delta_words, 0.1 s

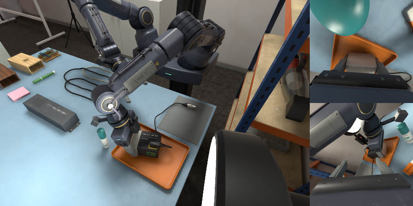R -72 408 471, 52 25 -82, -66 73 -20, 88. L -67 538 331, 33 94 -6, 18 0 98, 75. Camera 561, 0 71 71, 100 0 0

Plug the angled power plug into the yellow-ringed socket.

R right 0 tipaway 0 L down 3 tipleft 1 open 15
